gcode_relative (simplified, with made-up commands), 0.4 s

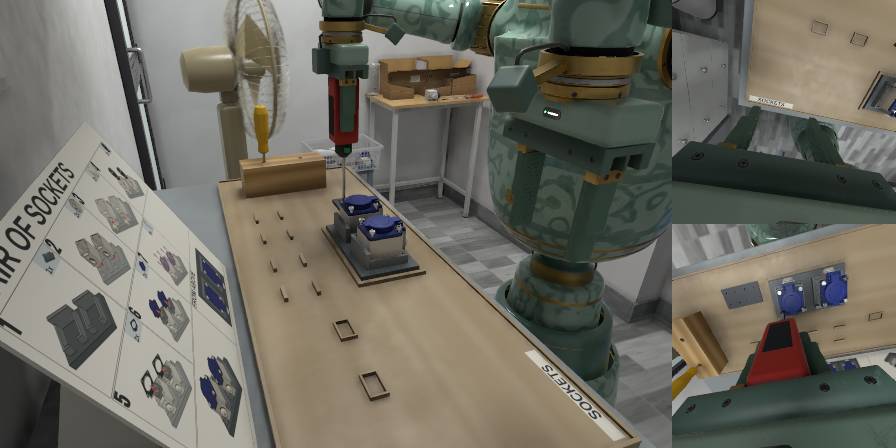R 473 -71 1066, 1 -1 -100, -2 100 -1, 42. L 408 340 1051, 0 -1 -100, 1 -100 1, 62. Base. Camera 699 623 1236, -26 -86 -44, -95 30 -2

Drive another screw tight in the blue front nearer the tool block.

T1 G91 G1 X-0.2 Y-0.8 Z3.6 A0.0 B0.0 C0.0 S32.0
